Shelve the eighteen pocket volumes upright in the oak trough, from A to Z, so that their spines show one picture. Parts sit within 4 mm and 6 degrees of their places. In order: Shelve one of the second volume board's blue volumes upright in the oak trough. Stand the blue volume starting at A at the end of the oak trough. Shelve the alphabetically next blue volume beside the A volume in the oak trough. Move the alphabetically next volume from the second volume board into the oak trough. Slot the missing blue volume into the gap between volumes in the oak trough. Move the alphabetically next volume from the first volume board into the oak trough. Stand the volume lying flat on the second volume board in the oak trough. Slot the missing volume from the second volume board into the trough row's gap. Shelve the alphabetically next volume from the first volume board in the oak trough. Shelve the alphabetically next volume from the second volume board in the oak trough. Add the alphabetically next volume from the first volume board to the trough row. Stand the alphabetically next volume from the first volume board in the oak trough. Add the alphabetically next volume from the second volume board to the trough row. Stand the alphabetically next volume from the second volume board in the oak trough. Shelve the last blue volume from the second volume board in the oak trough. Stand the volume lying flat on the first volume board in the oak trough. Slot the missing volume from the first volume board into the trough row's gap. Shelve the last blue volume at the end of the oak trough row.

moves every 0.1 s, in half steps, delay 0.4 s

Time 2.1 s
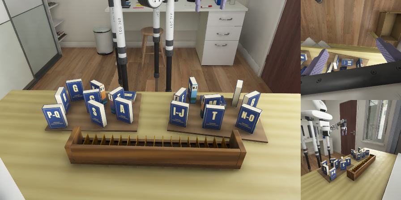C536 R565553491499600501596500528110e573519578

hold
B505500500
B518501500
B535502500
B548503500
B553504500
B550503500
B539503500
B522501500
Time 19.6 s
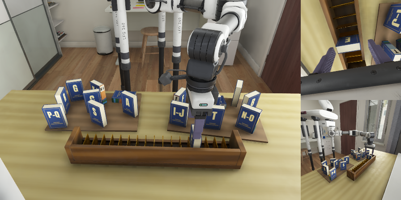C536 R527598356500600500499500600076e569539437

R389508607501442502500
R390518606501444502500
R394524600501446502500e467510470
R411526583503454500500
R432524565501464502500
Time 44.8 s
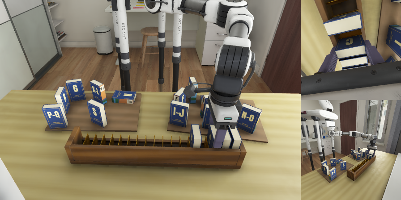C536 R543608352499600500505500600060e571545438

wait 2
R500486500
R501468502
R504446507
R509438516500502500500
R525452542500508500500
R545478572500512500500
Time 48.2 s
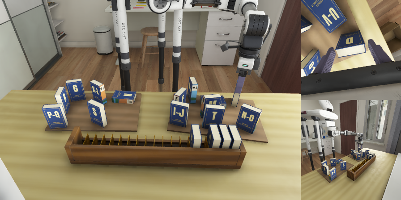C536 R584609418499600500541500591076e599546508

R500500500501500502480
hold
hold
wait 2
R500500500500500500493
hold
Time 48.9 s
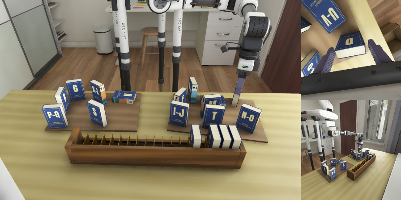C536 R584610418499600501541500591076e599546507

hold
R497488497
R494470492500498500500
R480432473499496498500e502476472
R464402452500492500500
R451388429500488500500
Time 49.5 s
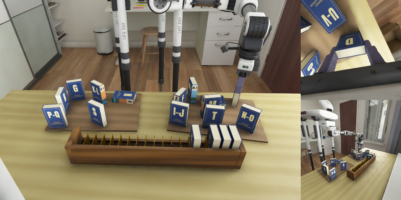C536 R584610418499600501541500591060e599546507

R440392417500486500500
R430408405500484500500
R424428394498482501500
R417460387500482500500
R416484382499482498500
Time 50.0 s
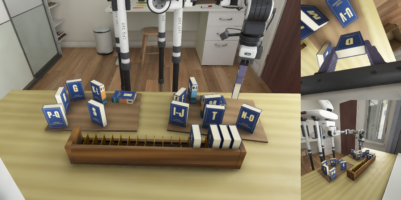C536 R578592409499600501536500593060e599539497

R416498385499480498500
R420502387497480500500
R426506397498482501500
R435510408498486501500
R449516428499488498500
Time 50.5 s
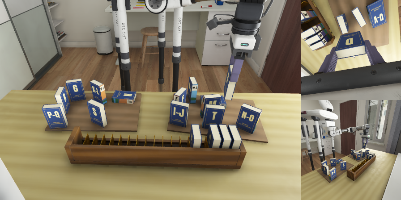C536 R558577383499600501522499598060e590529467

R462520443499490498500
R475520461
R484518475500496500500
R492512488
R498504494
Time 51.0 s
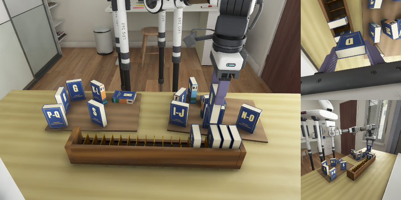C536 R540578359499600501508499600060e574528443

hold
hold
R500500500
hold
hold
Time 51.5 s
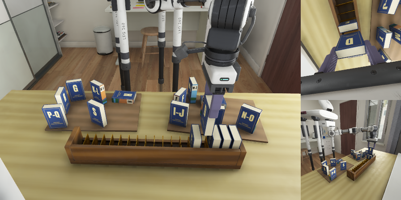C536 R536582353500600501504499600060e568530437

R501520502
R501540502498500501500
R503560500
R502566499
R500566497
R500562497
R500556497
R500550500
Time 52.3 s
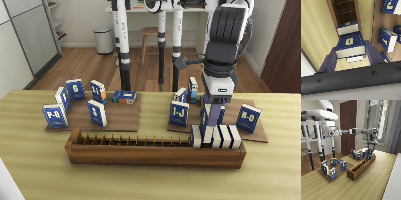C536 R537590353499600500504500600060e569534438

R500538500
R500528500
R500514500
hold
hold
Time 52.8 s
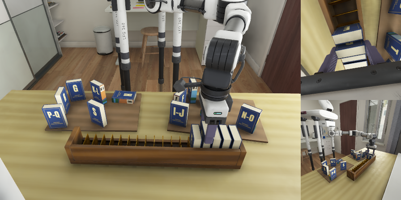C536 R536605352499600500504500600060e570541437

R500502500500500500516
hold
hold
hold
hold
hold
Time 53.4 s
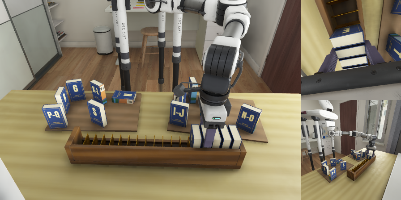C536 R536607352499600500504500600060e570543437

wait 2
R500482500
R500464503
R499448508500502500500
R497446524500508500500
R488464560500518500500
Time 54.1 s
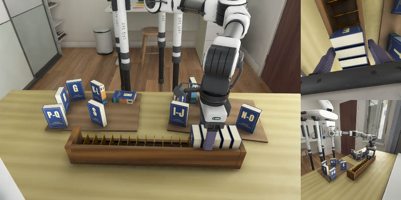C536 R536608352499600500504500600076e570543437

R479486596500528500500
R474500627502536499500e566500578
R471504642502542499500e564504585
R469510649503544500500
R470514644503542500500
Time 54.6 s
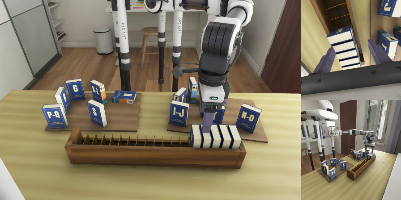C536 R535597360499600500512500599076e573537441

R474512624501536502500
R479514599501530502500
R488510563503520500500
R493506532
hold
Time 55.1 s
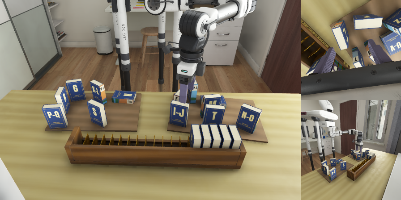C536 R528599395500600500546500589076e588538461

hold
hold
R499522498498502501500
R499542498
R498548501
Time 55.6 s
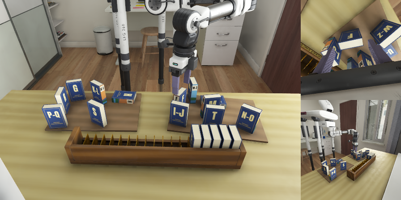C536 R526600406500600501556499583076e592538469

R500538500
R500522500
hold
hold
hold
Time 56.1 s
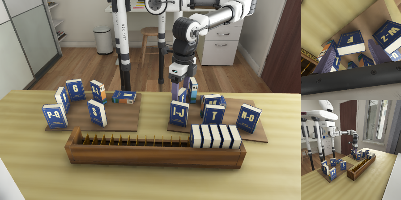C536 R526608406499600500556500583076e592541469

R500500500500500500480
hold
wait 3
R500500500500500500493
hold
hold
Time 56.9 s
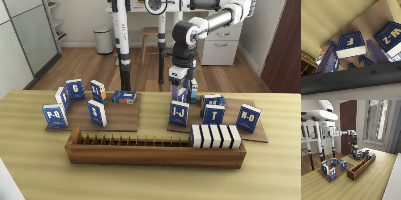C536 R526610406499600500556500583063e592543469

R500486500
R500464500
R499422498500498500500
R499386496500490500500
R498370486500468500500
R498384473501444502500
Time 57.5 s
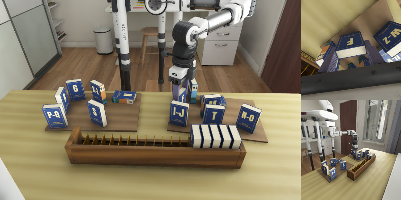C536 R526609406499600500556500583060e592542469

R498422457501418502500
R497462447501398502500
R499490443500388500500
R499498443500386500500
R499500443500384500500
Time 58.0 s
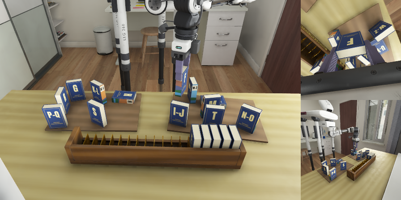C536 R526583404499600500538500592060e590528468

R498500442500384500500
R498500442500384500500
R496500443500384500500
R499500443500384500500
R499500443499386498500
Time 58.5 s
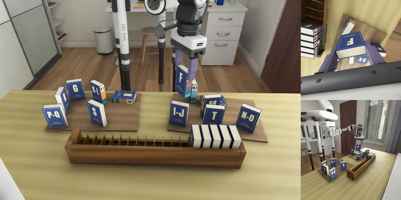C536 R525579390499600501448499585060e584520460

R499498443499386498500e469496463
R498498444500386500500e474518459
R498500444500384500500e471518459
R498502444500386500500
R497500447500394497500
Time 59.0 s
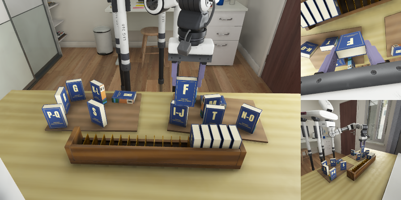C536 R525579375500600501400500502060e575514451

R498502452500404500500
R498506460500418500500
R500512469500434500500
R499512477499454498500
R500512484499468498500
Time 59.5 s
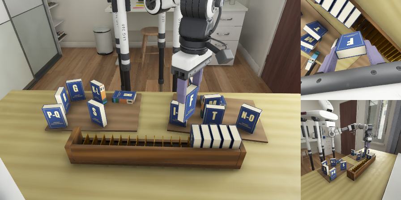C536 R524579361500600501443501418060e567516441

R499506493500482500500
R500504497
hold
hold
hold
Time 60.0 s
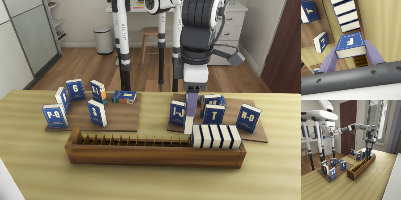C536 R523581354501600501492501400060e561517436

R500518500
R498538501
R498558501
R499564498
R500568497
R500564497
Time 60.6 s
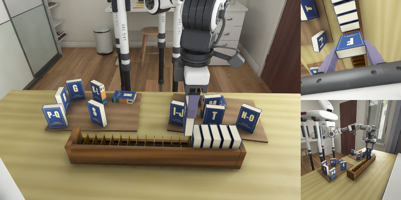C536 R523583353500600501495501400060e561517435

R499556498
R500548500
R500536500
R500528500
R500516500
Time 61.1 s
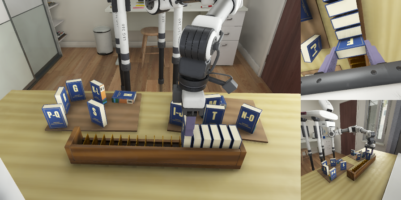C536 R523599353500600502495502400060e562525433

hold
hold
R500500500500498500516
hold
hold
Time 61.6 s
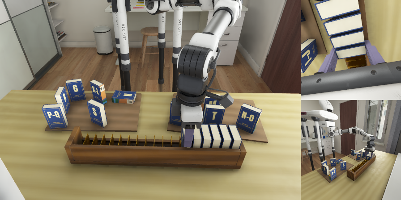C536 R523608353500600502495502400060e562529432

hold
hold
hold
hold
hold
R500486500
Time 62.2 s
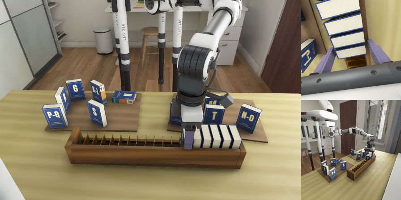C536 R523608353500600502496502400076e562529432

R498470501
R497456505
R492454515501502504500
R475468539500502513500
R459486566501502520500
R441500594502502527500
R430502609503504534500
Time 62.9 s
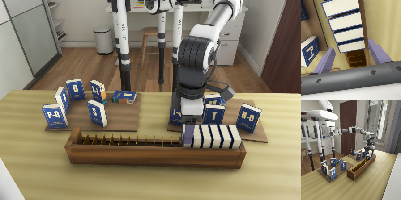C536 R523601354500600502495502400076e562526433

R424502617503504537500
R423502620504504539500
R423502620505504537500
R422504618505504537500e552554558
R422516618504504539500e545564556
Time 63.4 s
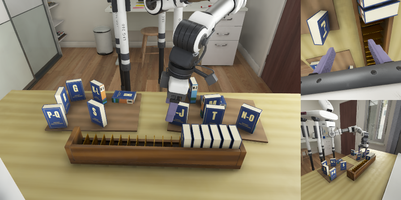C536 R510599374479598503493501400076e573524444

R424532617504504539500e538574554
R427554615504504536500e533584548
R432566605504504533500
R443564588505502527500
R458556565504502520500
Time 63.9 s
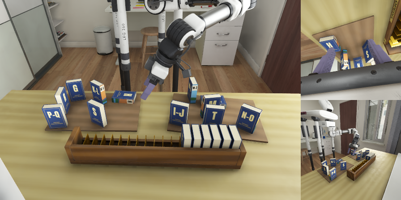C536 R491601404450586507489501401076e587534459

R474534538502502512500
R489518518
hold
R501502502500500500500
hold
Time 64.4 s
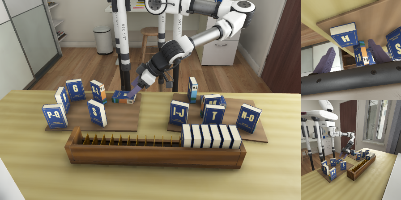C536 R477615426431572510487502401076e592553469

hold
R500520503501500502500
R500538503501502502500
R500544503
R500536500
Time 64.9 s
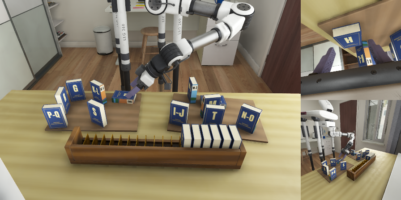C536 R476616427431571511486501401076e592555469

R500522500e498514501
Re500510503
hold
hold
R500498500500500500480
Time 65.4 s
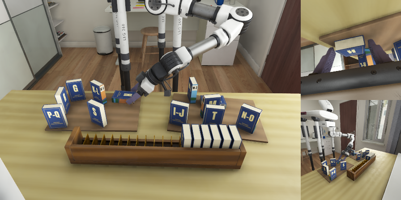C536 R476624428430571512485502401076e591559469

hold
hold
hold
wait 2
R500500500500500500493
hold
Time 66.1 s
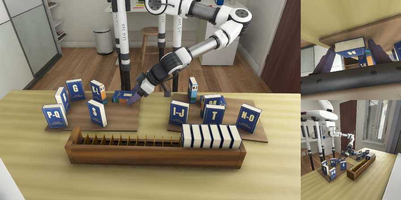C536 R476624428430571512485502401073e591561470

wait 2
R503490495500504497500
R506474485499514493500
R513442466497532484500
R520412449492548475500
R522390437488560471500
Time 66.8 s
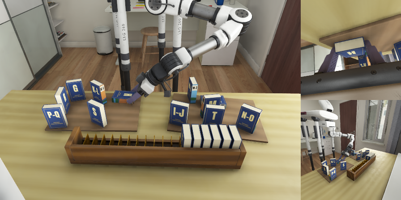C536 R476624428430571512485502401060e591561470

R521386429483568470500e433406402
R522388424477576470500e424410410
R522398421471582469500e421416422
R524426420464586470500
R524458420458588475500
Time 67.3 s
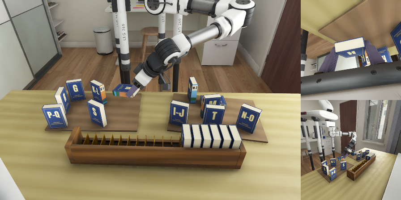C536 R480609418448581527456502410060e584546454

R526482423456590482500
R528490424454590489500
R530494427453590498500
R530494430451590504500
R533494433453590513500
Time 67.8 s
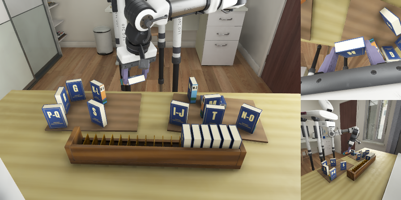C536 R486587399490597524408501460060e566527436

R535494436456590519500
R539496438461590525500
R541496437465590530500
R544496437472586535500
R545498438479582537500
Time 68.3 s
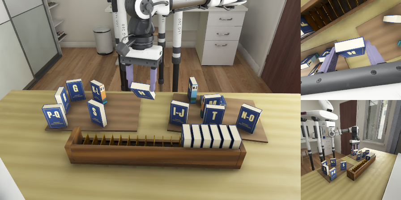C536 R492585381495599487407500537060e571527440

R540504445483574535500
R534510450487566532500
R529516460494554526500
R523518468497542521500
R515518477498528513500
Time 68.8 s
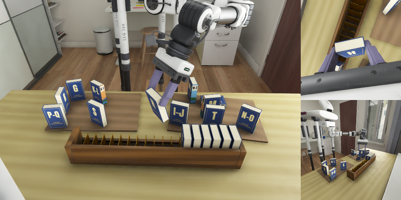C536 R503584365453586480458498591060e581549450

R508514485498518507500
R505508493
R503504497501504502500
hold
hold
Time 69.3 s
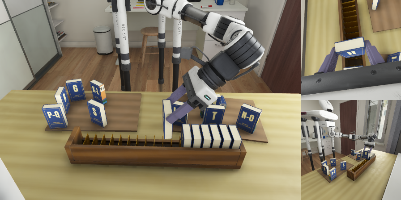C536 R509588355431572501500499600060e572560442

hold
hold
R500510500497500500500
R497524500
R499540498
R499548498
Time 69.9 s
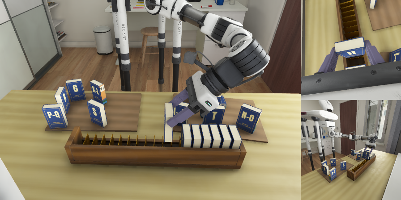C536 R510589355430571504505498600060e570560440

R500556497
R500558497
R500554500
R501542502
R501524502
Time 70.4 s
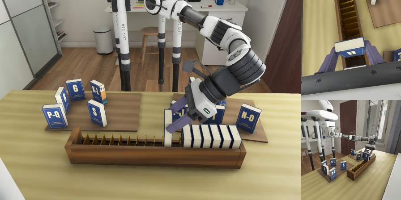C536 R510596354430571504505500600060e570564441

hold
hold
R500500500500500500516
hold
hold
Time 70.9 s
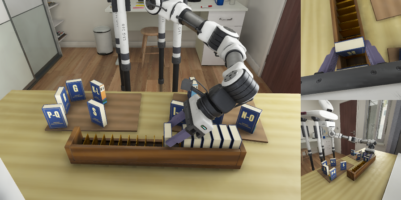C536 R510607354430571504505500600060e569569441

hold
hold
hold
hold
hold
R500486500
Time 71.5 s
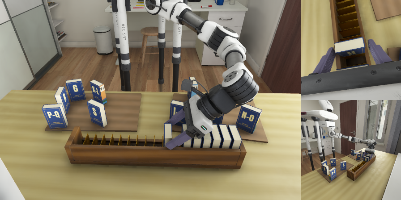C536 R510607354430571504505500600076e569569441

R498470501
R495444504499498498500
R488430510499492496500
R466440528501478492500
R440466550501464486500
R416488571503452482500e547486549
R401494581505444478500e537464534
R393498588509438477500e516444507
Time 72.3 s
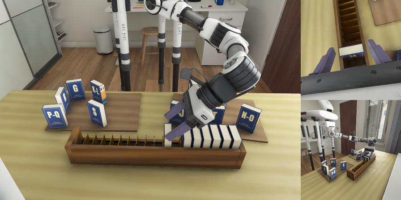C536 R509598355430572502503500600076e571565442

R390498590512436477500
R390500590514436480500
R392500592517436480500
R393500590520436483500
R392500589523434483500
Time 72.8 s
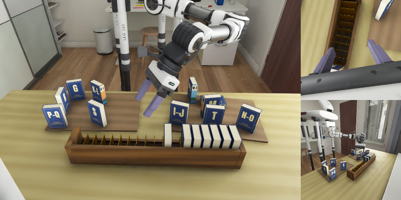C536 R489593372449583479462500592076e580557450

R392502589525434486500
R392500589524434488500
R393504590526434491500
R392510589526434494500
R393520588529434497500
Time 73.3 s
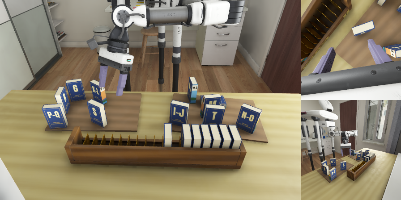C536 R462593395480594471419500558076e563539432

R398526584526438499500
R416526571523448502500
R436524554517460504500
R460516534511474504500
R480508517506486500500
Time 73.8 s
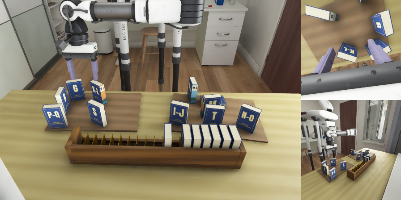C536 R435595417500599487400501505076e526536416

R494502505
hold
R500500500
hold
hold
